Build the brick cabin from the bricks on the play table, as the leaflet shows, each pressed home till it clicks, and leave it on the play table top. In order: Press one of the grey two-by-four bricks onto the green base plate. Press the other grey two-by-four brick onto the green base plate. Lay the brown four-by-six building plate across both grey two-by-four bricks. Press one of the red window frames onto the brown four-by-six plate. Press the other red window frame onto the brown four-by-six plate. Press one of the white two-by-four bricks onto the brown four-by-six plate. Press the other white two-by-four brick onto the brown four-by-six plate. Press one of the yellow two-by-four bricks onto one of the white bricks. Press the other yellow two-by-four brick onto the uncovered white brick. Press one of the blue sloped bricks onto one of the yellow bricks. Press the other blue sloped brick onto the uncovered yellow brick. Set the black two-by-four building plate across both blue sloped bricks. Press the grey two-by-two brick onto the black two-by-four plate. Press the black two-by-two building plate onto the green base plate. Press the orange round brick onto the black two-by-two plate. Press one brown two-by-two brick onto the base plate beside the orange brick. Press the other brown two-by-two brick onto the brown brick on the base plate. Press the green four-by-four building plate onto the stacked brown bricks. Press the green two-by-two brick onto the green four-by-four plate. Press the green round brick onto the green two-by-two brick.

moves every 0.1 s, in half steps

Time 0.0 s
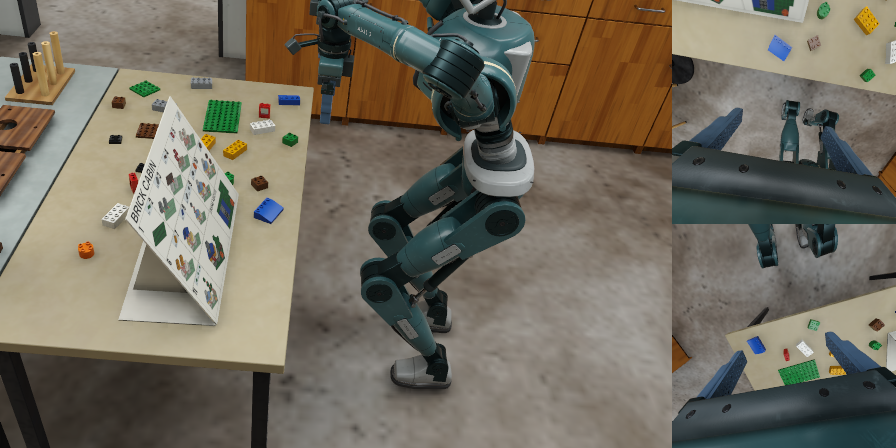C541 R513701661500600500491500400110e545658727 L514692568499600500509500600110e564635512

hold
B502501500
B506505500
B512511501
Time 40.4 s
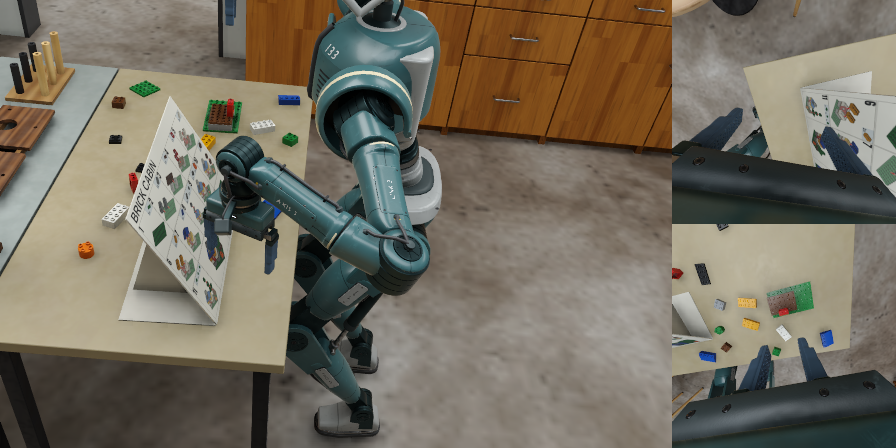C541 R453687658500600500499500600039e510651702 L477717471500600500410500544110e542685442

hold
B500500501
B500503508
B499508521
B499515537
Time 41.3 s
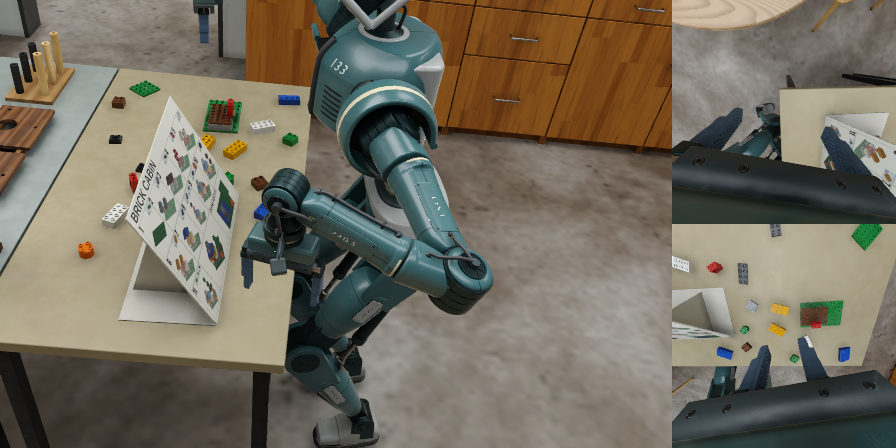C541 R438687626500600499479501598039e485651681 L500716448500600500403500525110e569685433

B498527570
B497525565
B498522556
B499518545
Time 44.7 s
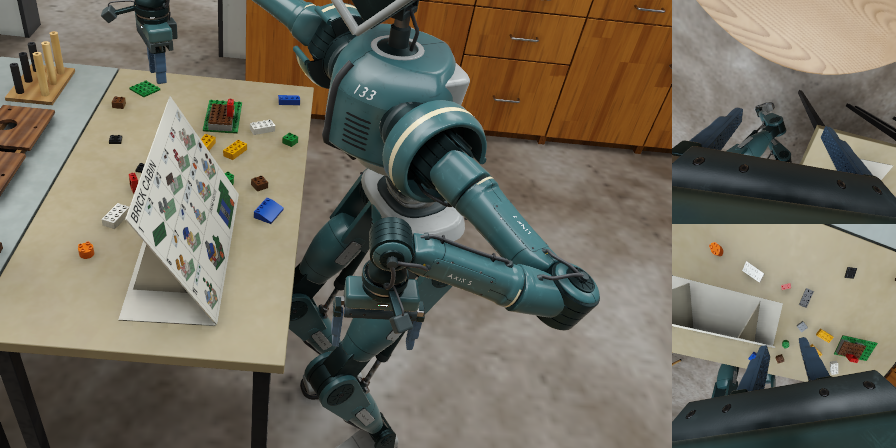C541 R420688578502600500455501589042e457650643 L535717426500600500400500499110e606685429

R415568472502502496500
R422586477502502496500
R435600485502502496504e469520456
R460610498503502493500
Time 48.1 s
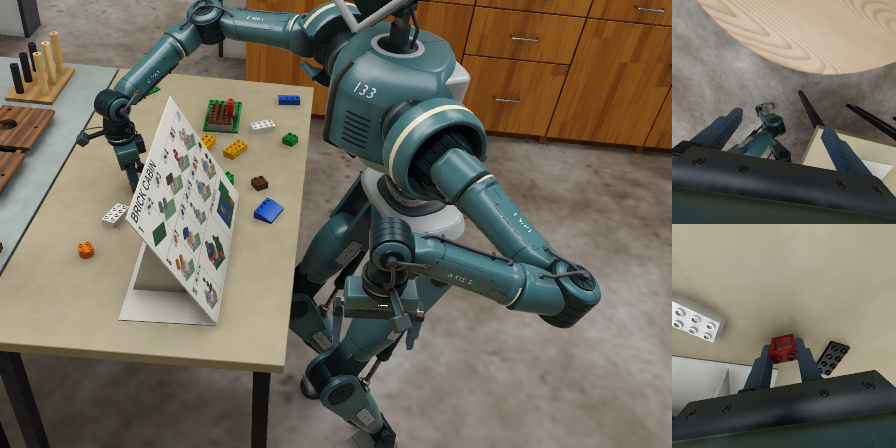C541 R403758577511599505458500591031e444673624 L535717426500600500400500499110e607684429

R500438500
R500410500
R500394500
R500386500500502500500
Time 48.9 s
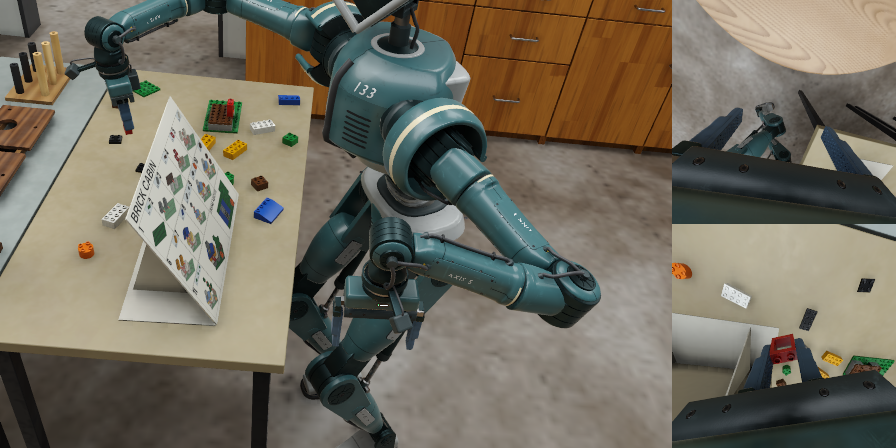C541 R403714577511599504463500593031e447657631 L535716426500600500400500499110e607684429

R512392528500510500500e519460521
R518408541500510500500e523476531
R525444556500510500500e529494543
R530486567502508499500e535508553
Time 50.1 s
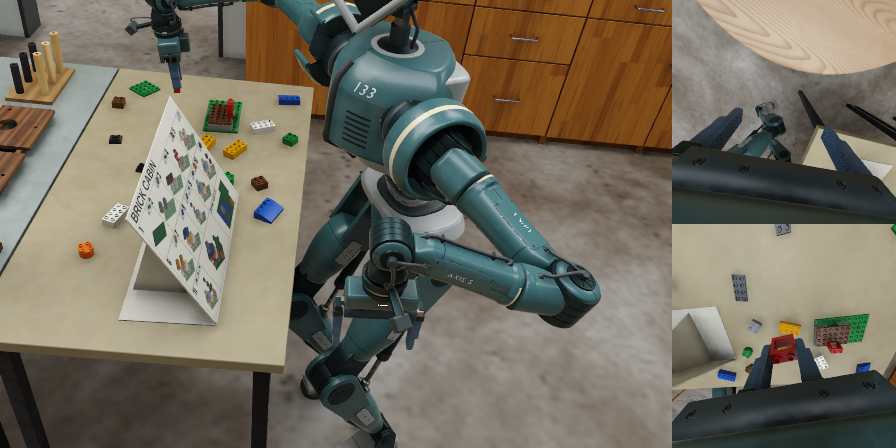C541 R425716625512599501487501599031e482666665 L535716426500600500400500499110e607684429

R542560592500512500500
R540560593500510500500
R539560592501508502500e569524517
R538564587501508502500
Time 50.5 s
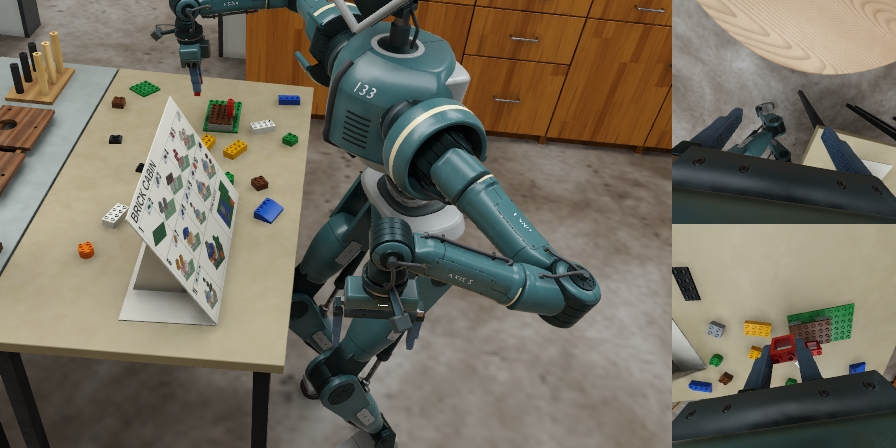C541 R434730646512599500495501600031e498671670 L535716426500600500400500499110e607684429

R530568571500508500500
R525572556502506499500
R513558530
R505540511500502500500e500504500
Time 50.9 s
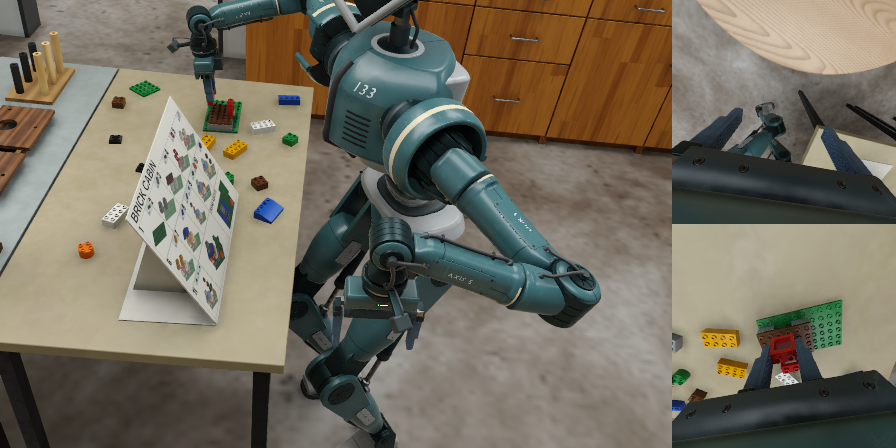C541 R440744658512599500499500600031e505672671 L535716426500600500400500499110e607684429

R500518500
R499504498
hold
hold
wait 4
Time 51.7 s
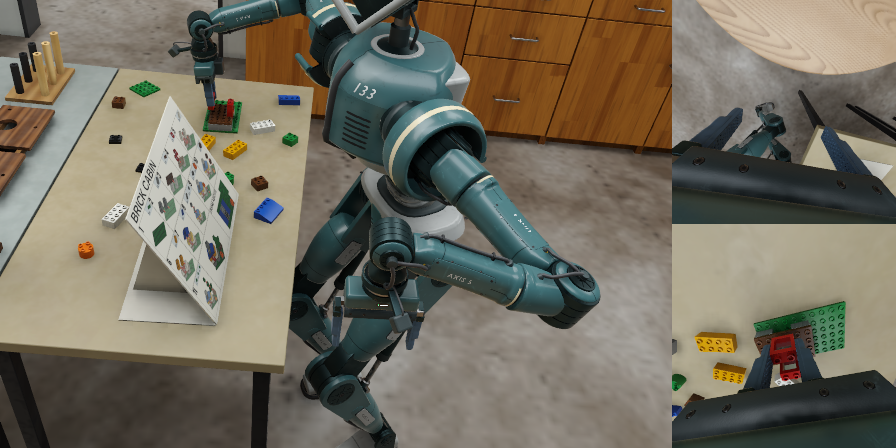C541 R440747658512599500500500600031e504673671 L535716426500600500400500499110e606684429

R503504498500498500500
R508508497500496500500
R506510498
R502508499
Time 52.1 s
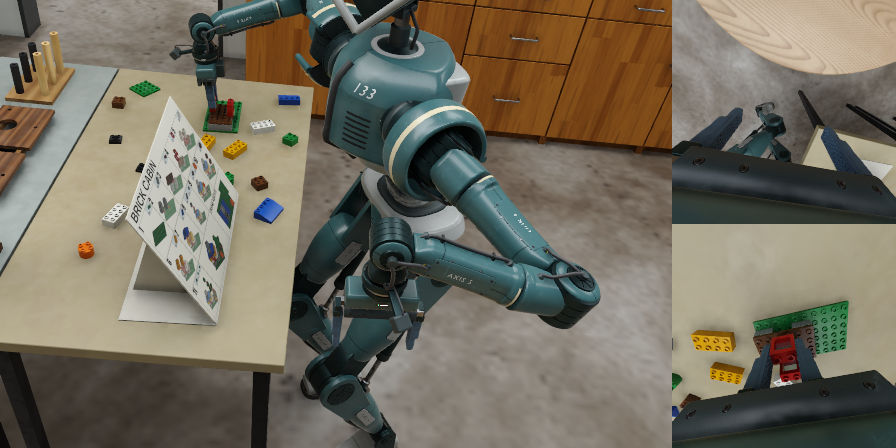C541 R441748657512599500498500600031e505673671 L535716426500600500400500499110e606684429

R500510500
R500512500
R500516500
R502518499
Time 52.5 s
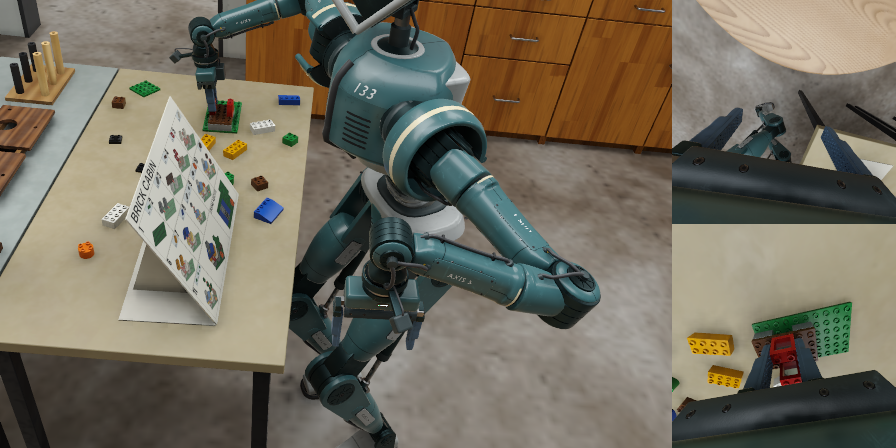C541 R441751657512599500498500600031e504672671 L535717426500600500400500499110e606684429

R503520501
R503524501
hold
hold
hold
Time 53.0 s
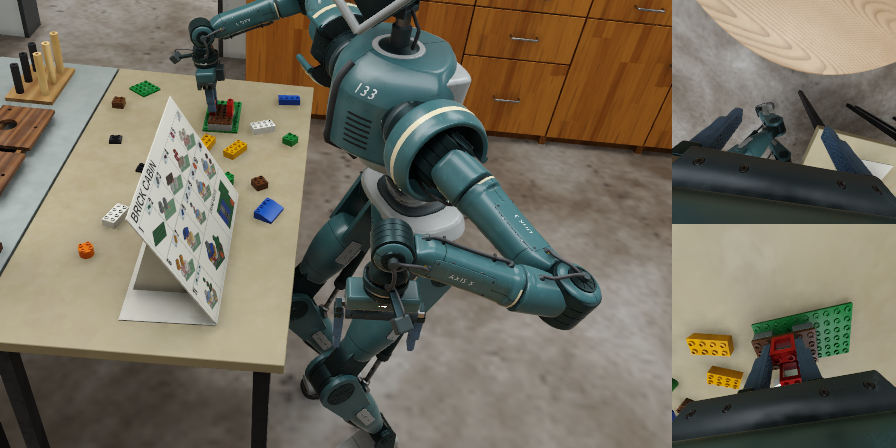C541 R441751657512599500498500600031e503672671 L536717426500600500400500499110e606684429

R503512501
R503502501500500500510
R503500501500500500508
hold
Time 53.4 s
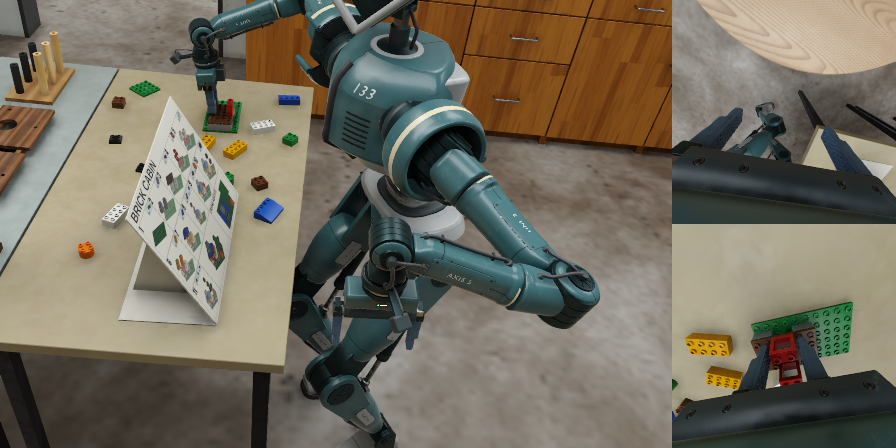C541 R441751658513599500498500600039e504672671 L535717426500600500400500499110e606685429

hold
hold
hold
R500484500e507508500
R499464498
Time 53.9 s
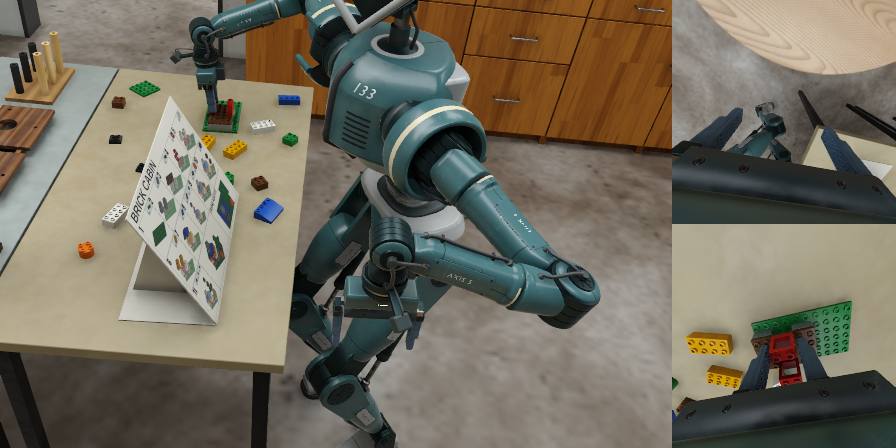C541 R441750658512599500498500600039e505673671 L535716426500600500400500499110e606684429

R499434498
R500410493500496500503
R505404468501492502500e513504501
R508406440501488502503e503504501
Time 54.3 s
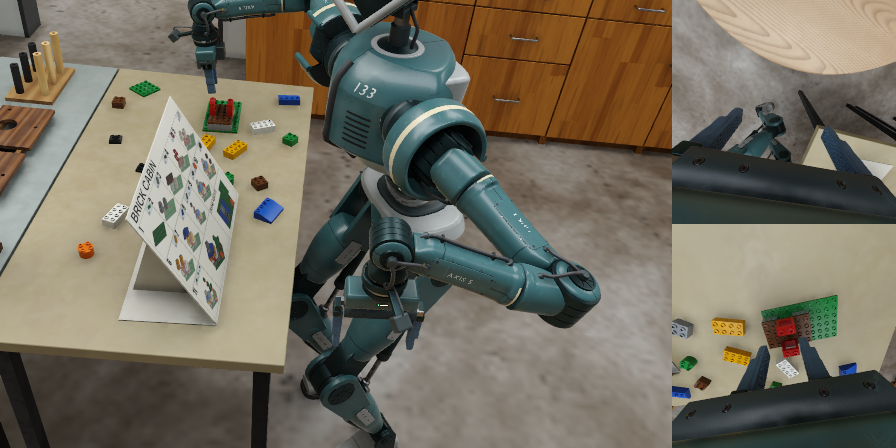C541 R441732654511599500495500600042e508673672 L535716426500600500400500499110e606684429

R512424413499486503500e490500499
R515442396498484501504e474496498
R515454389498482501500e458490494
R515458385498480501504e447486492
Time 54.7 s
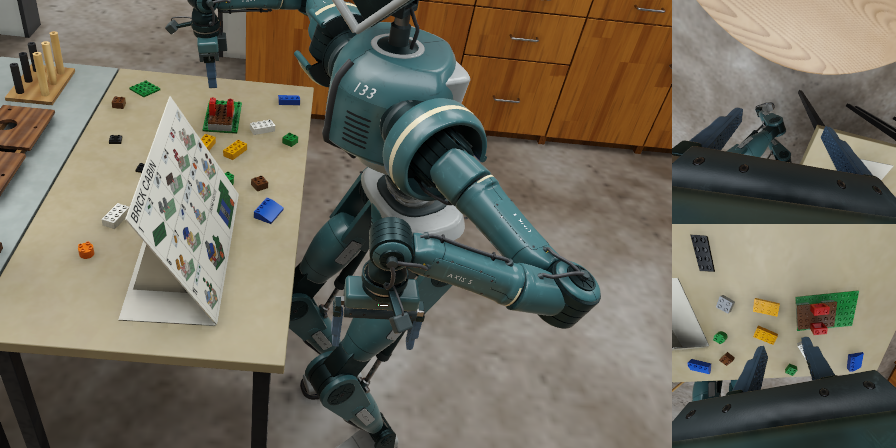C541 R444718633509600501483500599049e503672671 L535716426500600500400500499110e606684429

R515460385498478501500e437486489
R516460386499478503505
R517460384499476503500
R515458385497476502504
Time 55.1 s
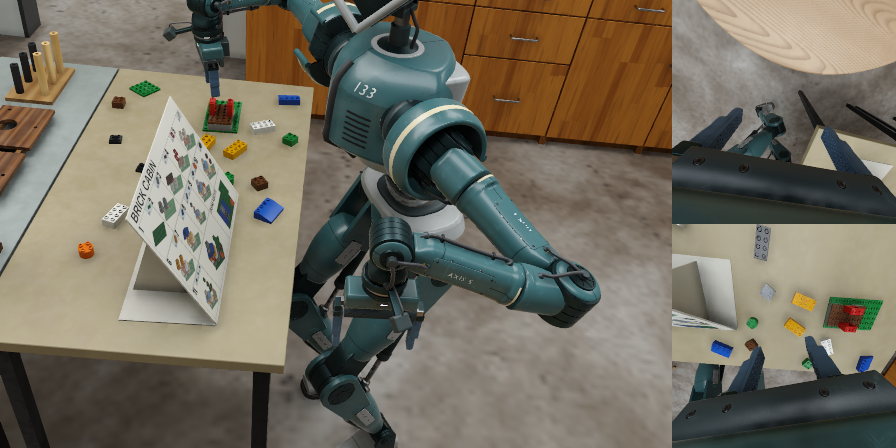C541 R447709608506600503466499594058e487667667 L535716426500600500400500499110e606684429

R514460387497478502500
R516460386497478502504
R515460385497478502500
R513460386497478502504e414442418
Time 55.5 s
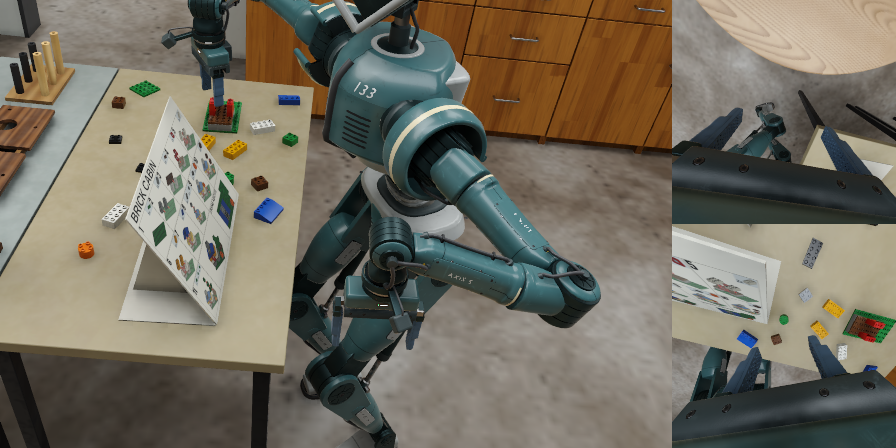C541 R450700583503600502451499587066e466658654 L535716426500600500400500499110e606684429

R514458387497478502500
R514458387497480502503
R516460386497482502500
R514464387497484502500
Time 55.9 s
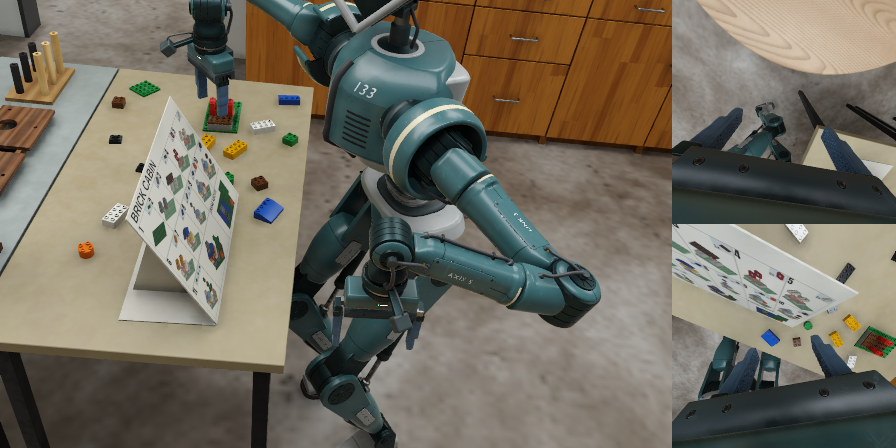C541 R453691558501600501438499579073e450646632 L535716426500600500400500499110e607684429

R513478396497486499500e466462398
R511494411497490499503
R509512444498494501500
R504522473498496501500
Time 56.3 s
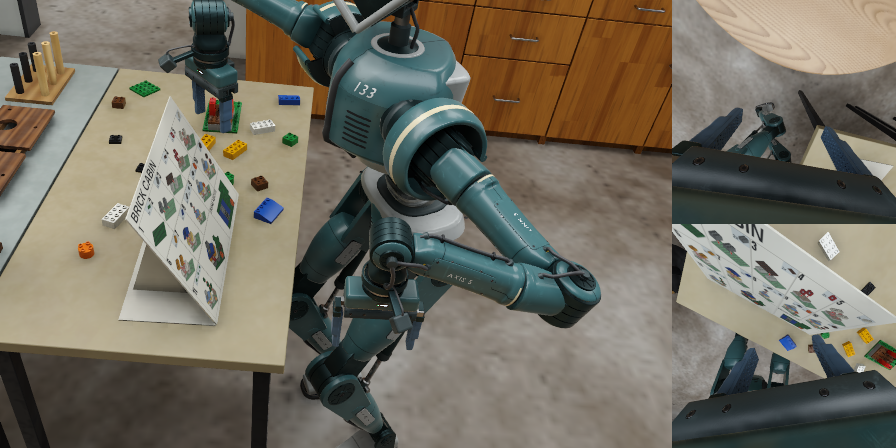C541 R456689539500600501432500573076e445640613 L535717426500600500400500499110e607684429

R500516493
R499506498
hold
hold
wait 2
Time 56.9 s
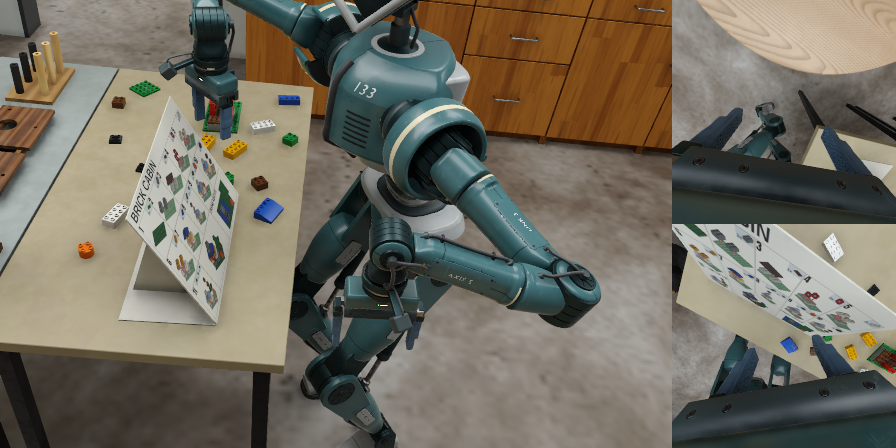C541 R456691538500600500432500573076e444641612 L535716426500600500400500499110e607684429

Re507486503
Re517460503
R500500500e525444505
Re528440503
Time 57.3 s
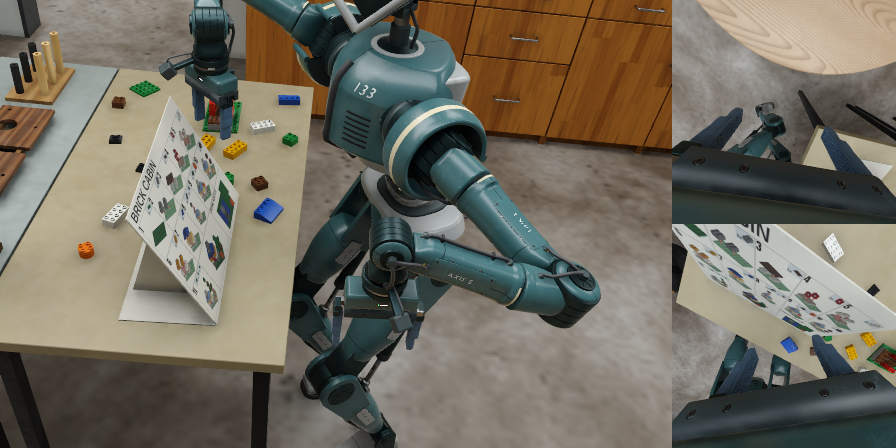C541 R456691538500600500432500573076e447634613 L535716426500600500400500499110e606684429

R501500502e532438498
R501500502e536438496
Re538442492
Re540442488
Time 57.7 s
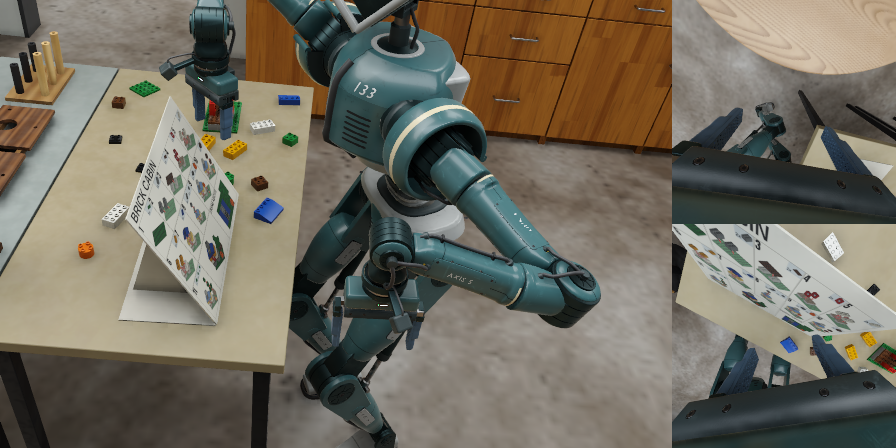C541 R456691539500600500431500573076e455620612 L535717426500600500400500499110e607684429

R500500500e542444484
Re543448481
hold
Re510488493
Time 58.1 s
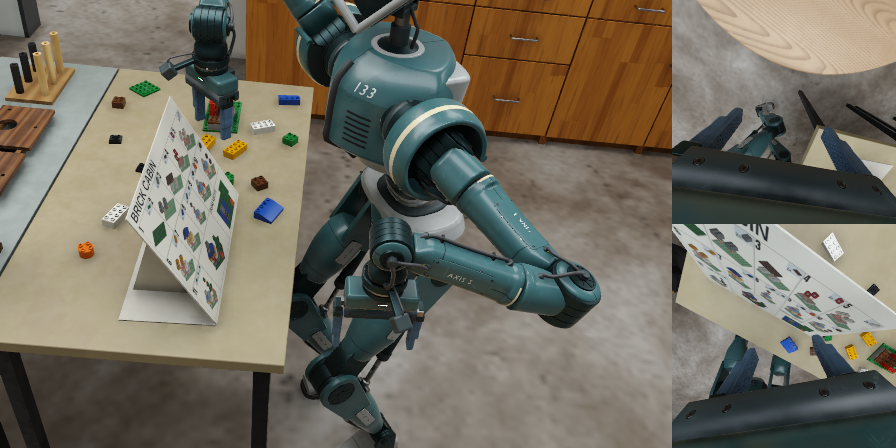C541 R456691538500600500431500573076e462611609 L535717426500600500400500499110e607684429

hold
hold
R500498500
R496488501500504500500e494508509
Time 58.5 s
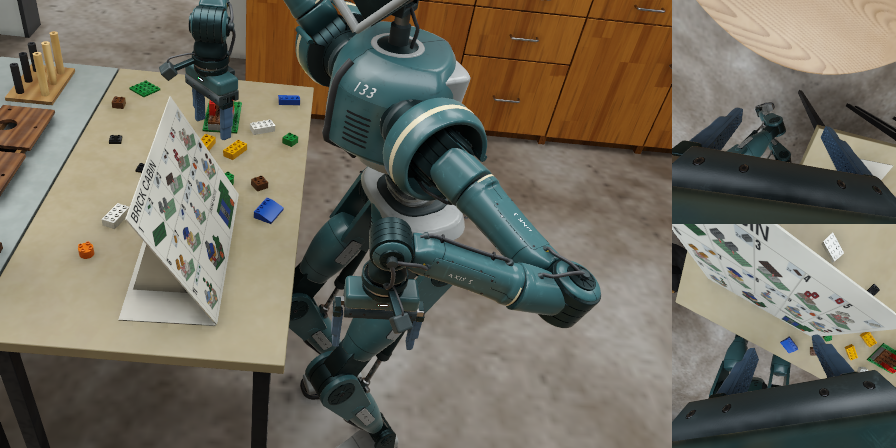C541 R456691538500600500431500573076e463610609 L535717426500600500400500499110e607684429

R484476501500510500500e490516514
R456472505500524500500e490516514
R429476509500540500500e482522512
R411488511500558500500e474530508
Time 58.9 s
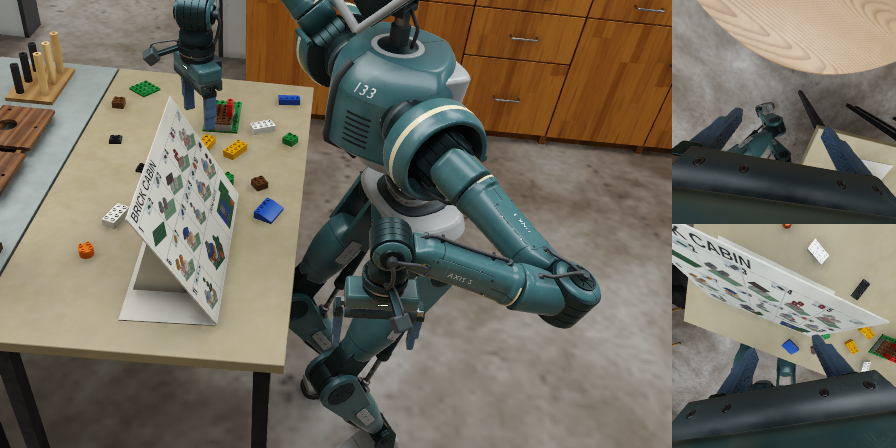C541 R447685540500600499445500584076e460614612 L535716426500600500400500499110e607684429

R402502512500570500500e468538502
R401510513501574502500e467542498
R401512513501574502500e472534490
R397516511500572500500e471536485
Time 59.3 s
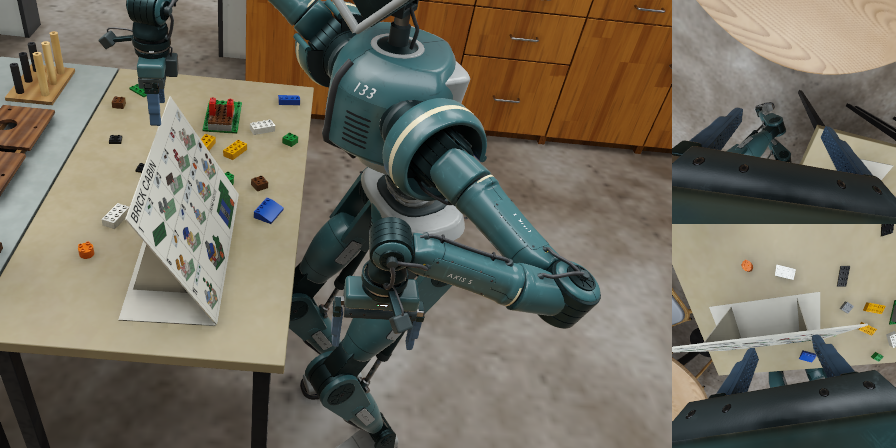C541 R425687543500600500497500600076e454622611 L535717426500600500400500499110e607684429

R395526512500566500500e468540478
R407556511501544502500e465556483
R423582507499522503500
R446602505
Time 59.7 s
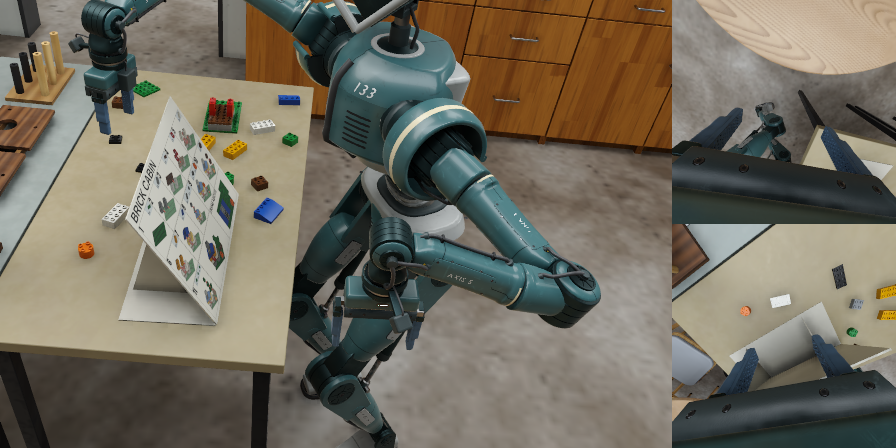C541 R405698545500600500533500595076e446633607 L535716426500600500400500499110e607684429

R463612503500500500500
R477618501
R484620501e480566492
R491620501e483568492
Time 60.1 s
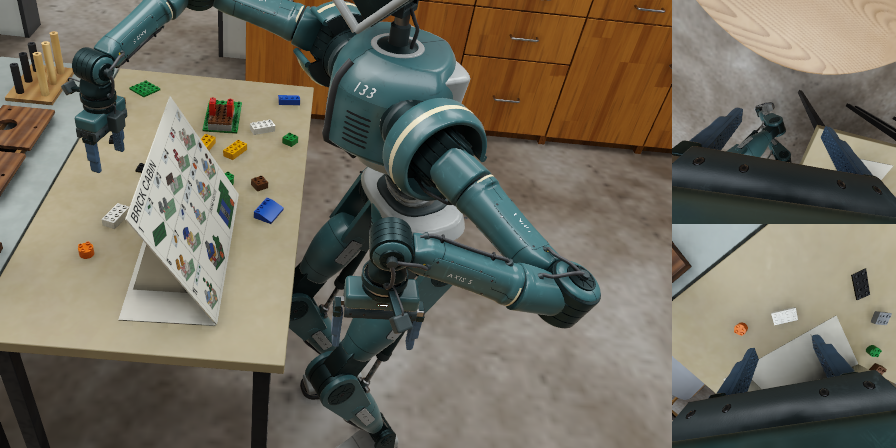C541 R399724546501600500533499594076e441647604 L535717426500600500400500499110e607684429

R497618499
R499612498
R502600499498500501500
R500572500
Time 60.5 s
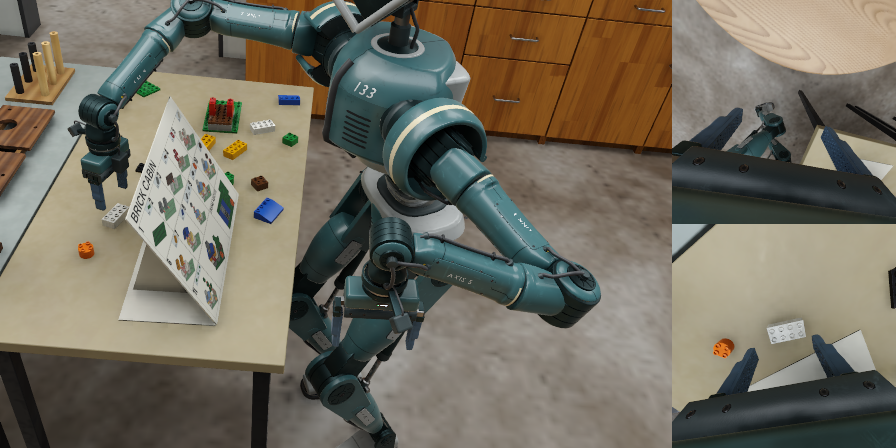C541 R398748546500600500533500594076e438660600 L535717426500600500400500499110e607684429

R500544500
R502520499
hold
R500500500
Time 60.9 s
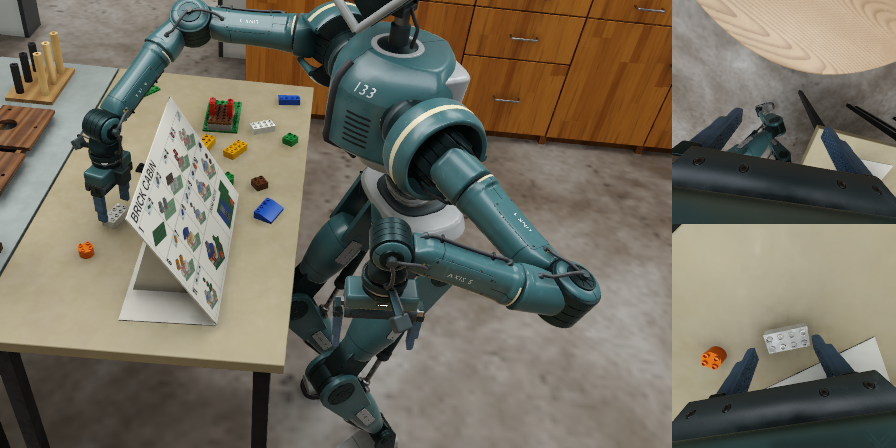C541 R398754546500600500533500594076e438664599 L535717426500600500400500499110e607684429

hold
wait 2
R501504504500500500493
R501510509500500500487
R500516507
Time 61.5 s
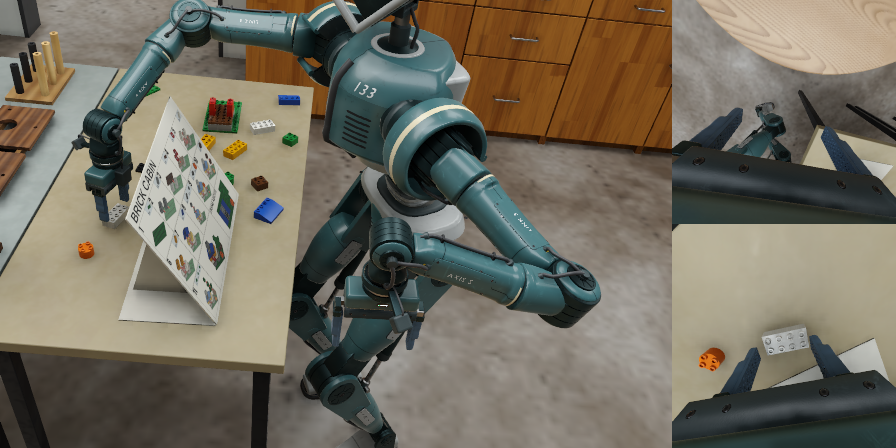C541 R398755547500600500533500594065e438664599 L535717426500600500400500499110e607684429

R501516504
R500508500500502500500
R500502500
R500500500500500500500
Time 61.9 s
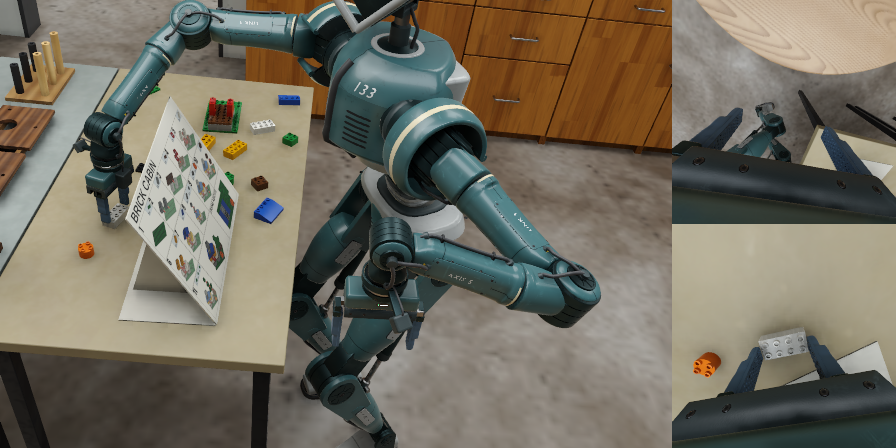C541 R398757547500600500534500594063e438665599 L535716426500600500400500499110e607684429

R500500500500500500487
hold
R500500500
hold
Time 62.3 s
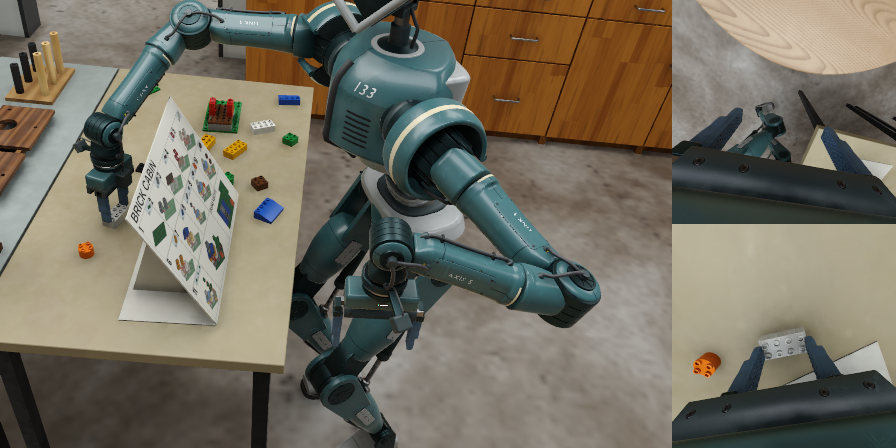C541 R398757547500600500534500594057e438665599 L535716426500600500400500499110e607684429

hold
hold
R500486500500500500490
R500466500
R498432501
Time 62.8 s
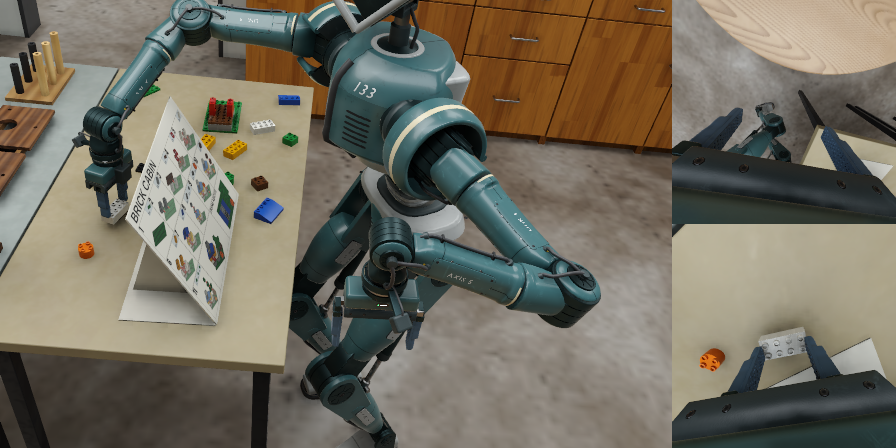C541 R398752548500600500534500594057e438663600 L535717426500600500400500499110e607684429

R500406500
R500388500
R500382500
R501380504e513436513
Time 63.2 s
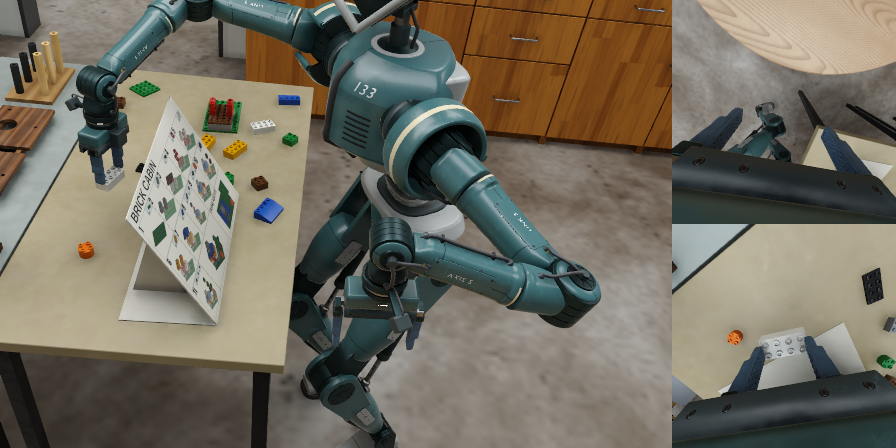C541 R398728548500600499534501594057e440652605 L535717426500600500400500499110e607684429

R502380506e517440515
R505378511
R509384521
R516394535
